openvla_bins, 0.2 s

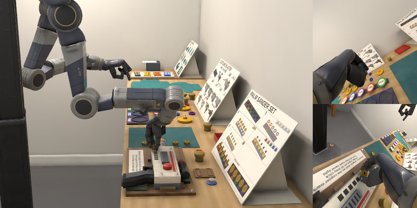R -8 156 1481, -2 97 26, -45 -24 86, 16, tips 15 30 124, 24 60 125, 7 64 125, -10 43 56, -22 42 51. L -132 -122 1881, 63 73 24, -77 62 14, 0, tips 21 -44 80, 17 -48 124, 6 -44 74, -10 -40 66, -22 -39 59. Base. Camera 614, 1 -96 -27

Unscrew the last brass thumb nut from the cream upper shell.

127 128 128 127 216 152 48 129 123 129 128 130 129 128 132 129 128 128 128 128 128 128 128 128 128 128 128 128 0 128 128 128 128 128 128 128 128 128 128 128 128 128 128 128 128 128 128
